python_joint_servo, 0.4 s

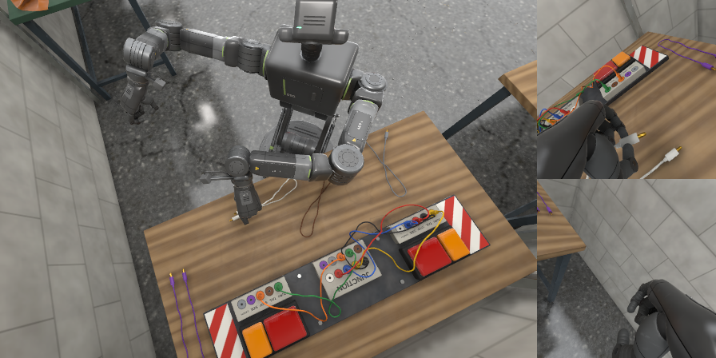R joints 131 87 -87 112 -102 96 -138, 422 -470 1042, 0 0 -100, 92 -38 0, 15, tips 17 26 107, 17 68 108, 6 43 74, -10 40 66, -22 39 59. L joints 108 2 -87 74 61 -102 108, 595 -33 952, 7 -9 -99, -78 -62 0, 2, tips 18 -34 106, 18 -57 108, 7 -45 62, -10 -43 56, -22 -42 51. Torso joints 186. Base. Camera 693 132 1781, -28 -15 -95, -38 93 -4
right.servo_j([2.284, 1.518, -1.518, 1.950, -1.787, 1.670, -2.400])
right.gripper.move(0.015)
right.move_thumb(0.017, 0.026, 0.107)
right.move_index(0.017, 0.068, 0.108)
right.move_middle(0.006, 0.043, 0.074)
right.move_ring(-0.010, 0.040, 0.066)
right.move_little(-0.022, 0.039, 0.059)
left.servo_j([1.891, 0.037, -1.514, 1.292, 1.056, -1.781, 1.877])
left.gripper.move(0.002)
left.move_thumb(0.018, -0.034, 0.106)
left.move_index(0.018, -0.057, 0.108)
left.move_middle(0.007, -0.045, 0.062)
left.move_ring(-0.010, -0.043, 0.056)
left.move_little(-0.022, -0.042, 0.051)
torso.move(0.186)
base.move(0.000, 0.000, 0.000)

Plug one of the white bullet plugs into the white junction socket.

right.servo_j([2.284, 1.519, -1.518, 1.951, -1.787, 1.669, -2.401])
right.move_thumb(0.017, 0.025, 0.107)
right.move_little(-0.021, 0.039, 0.059)
left.servo_j([1.970, 0.092, -1.549, 1.163, 1.103, -1.836, 1.425])
left.gripper.move(0.000)
left.move_thumb(0.020, -0.049, 0.098)
left.move_index(0.021, -0.043, 0.099)
left.move_ring(-0.011, -0.043, 0.055)
